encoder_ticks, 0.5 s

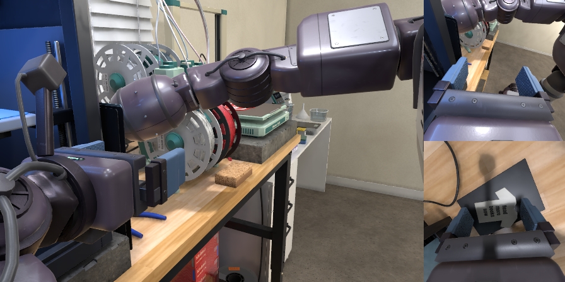R joints 91 4 -112 24 -83 54 65, 810 -4 943, 43 -15 -89, -34 -94 0, 93. L joints 5 50 5 127 -55 59 -54, 428 230 1146, 15 -99 -7, -99 -15 1, 94. Torso joints 271. Camera 187 483 1270, 47 -84 -28, -88 -48 -1
3079,2096,768,2322,1105,2665,2793,93,2108,2618,2103,3494,1423,2715,1430,94,271

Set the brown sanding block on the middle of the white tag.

3170,2193,738,2579,1070,2661,2957,93,2108,2618,2103,3493,1423,2715,1429,94,271
